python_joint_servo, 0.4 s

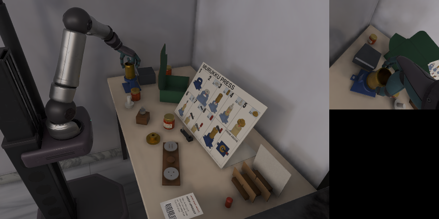R joints -39 29 27 88 -54 63 94, 425 405 149, -1 0 -100, 99 -14 -1, 63, tips 15 7 124, 24 85 125, 6 86 126, -10 40 63, -22 41 55. Torso joints 555. Base. Camera 213 -826 731, 27 76 -59, 94 -33 1
arm.servo_j([-0.673, 0.502, 0.470, 1.537, -0.948, 1.097, 1.641])
arm.gripper.move(0.063)
arm.move_thumb(0.015, 0.007, 0.124)
arm.move_index(0.024, 0.085, 0.125)
arm.move_middle(0.006, 0.086, 0.126)
arm.move_ring(-0.010, 0.040, 0.063)
arm.move_little(-0.022, 0.041, 0.055)
torso.move(0.555)
base.move(0.000, 0.000, 0.000)

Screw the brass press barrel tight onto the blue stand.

arm.servo_j([-0.180, 0.465, 0.832, 1.708, -0.756, 0.550, 0.600])
arm.gripper.move(0.053)
arm.move_thumb(0.015, 0.013, 0.124)
arm.move_index(0.024, 0.080, 0.125)
arm.move_middle(0.006, 0.081, 0.126)
arm.move_ring(-0.010, 0.040, 0.066)
arm.move_little(-0.021, 0.040, 0.060)
